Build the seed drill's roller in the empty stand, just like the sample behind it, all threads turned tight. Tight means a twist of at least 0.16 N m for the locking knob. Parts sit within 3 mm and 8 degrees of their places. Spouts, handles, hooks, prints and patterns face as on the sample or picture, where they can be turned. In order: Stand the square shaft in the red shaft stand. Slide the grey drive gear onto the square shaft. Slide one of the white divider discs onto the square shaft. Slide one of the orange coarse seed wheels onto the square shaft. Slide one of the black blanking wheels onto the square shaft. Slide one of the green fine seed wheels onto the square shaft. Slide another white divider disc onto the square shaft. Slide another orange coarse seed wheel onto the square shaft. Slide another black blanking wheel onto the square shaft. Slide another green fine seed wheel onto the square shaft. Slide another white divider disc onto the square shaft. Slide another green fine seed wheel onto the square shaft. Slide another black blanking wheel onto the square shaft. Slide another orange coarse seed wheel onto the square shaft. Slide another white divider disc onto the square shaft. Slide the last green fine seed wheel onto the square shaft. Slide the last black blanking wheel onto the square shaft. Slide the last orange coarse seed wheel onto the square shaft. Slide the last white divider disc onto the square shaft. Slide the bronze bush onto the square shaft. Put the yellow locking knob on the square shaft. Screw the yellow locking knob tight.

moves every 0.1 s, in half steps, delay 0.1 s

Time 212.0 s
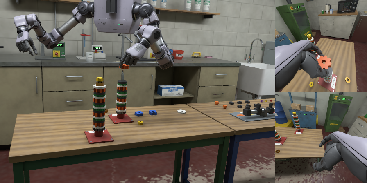C514 R348542622545589504499505400040t515509624i524584626m505543574r489540566l473538559e342529719 L482548584462589525547496588030t516486625i523427625m505455562r488457556l472459551e541548657

L497532501
L500536500
L500540500
L500546500
L500552500
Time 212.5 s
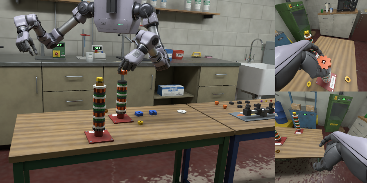C514 R349542622545589504499505400040t515509624i524584626m505543574r489540566l473538559e342529719 L481557584462589525547496588030t516486625i523427625m505455562r488457556l472459551e538551662

L499546502
L499532502
L500514500
hold
L500504500t500489498
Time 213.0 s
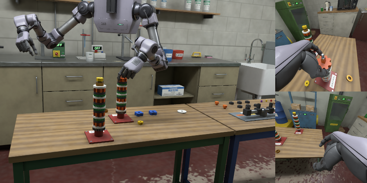C514 R349542622545589504499505400040t515509624i524584626m505543574r489540566l473538559e342529719 L481565584462589525547496588030t517486625i523427625m505455562r488457556l472459551e536552665

hold
Lt499489499
Lt499493500i499504500m500500501
Lt499503502i501490503m500501504r500501501
Lt499516501i502476501m500501506r500502504l500502502
Lt500523499i503472498m500502508r500501506l500501504
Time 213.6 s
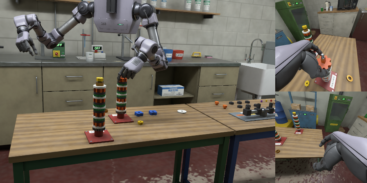C514 R349542622545589504499505400040t515509624i524584626m505543574r489540566l473538559e342529719 L481565584462589525547495588033t515487625i523422628m505455565r488458557l472459551e536552665

Lt500520498i502481497m500501508r500500507l501503506
Lt500513497i501490498m500500506r500501506l501502506
Ll500501504
Lt500503499i500498499r500501502l500500503
Ll500500501
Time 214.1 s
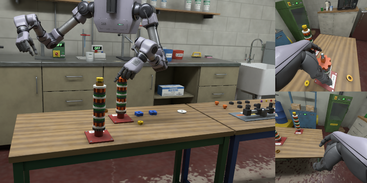C514 R349542622545589504499505400040t515509624i524584626m505543574r489540566l473538559e342529719 L481566584462589525547495588070t515511623i526396625m505456574r489460565l473463559e536552665

hold
Lt500492501i500501500
L500498500t500490502i500503500
L503494499t500491501i500506499
L508490496t500493501i500506499
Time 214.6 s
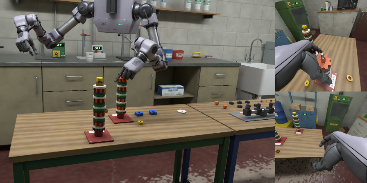C514 R349542622545589504499505400040t515509624i524584626m505543574r489540566l473538559e342529719 L481565584462589525547496588059t515505624i525404627m505456574r489460566l473463559e537552665

L516484491t500495500
L524476485t500496500i500499499
L533474486500502500500i500501500
L547486491500504500500t500497500i500504500
L562504498500506500500t500501500i500499500
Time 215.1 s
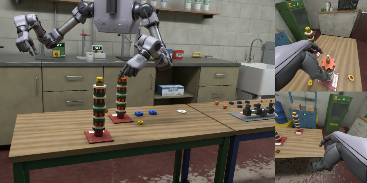C514 R349542622545589504499505400040t515509624i524584626m505543574r489540566l473538559e342529719 L487560582462589525548496588050t515498625i525408626m505456574r489460566l473463559e549546661

L580522506500512500500t499500500i500499500
L592534514500520500500i500499500
L601544522500528500500t500499500i500502500
L602548528502532501500
L595550530502536501500
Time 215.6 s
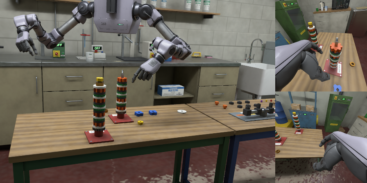C514 R349542622546589504499505400040t515509624i524584626m505543574r489540566l473538559e342529719 L509568585467589531562495579049t515497625i524410626m505456574r489460566l473463559e578522662

L591550533500538500500
L588550538500540500500
L581548540500542500500
L576548541500542500500
L573548542500542500500
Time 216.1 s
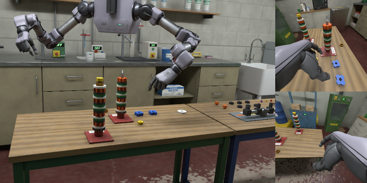C514 R349542622545589504499505400040t515509624i524584626m505543574r489540566l473538559e342529719 L532580595479589540585496553049t515497625i524410626m505456574r489460566l473463559e583514661

L574550545501542498500
L571550548501540498500
L571554552501540498500
L572556558501540498500
L571558560500540500500
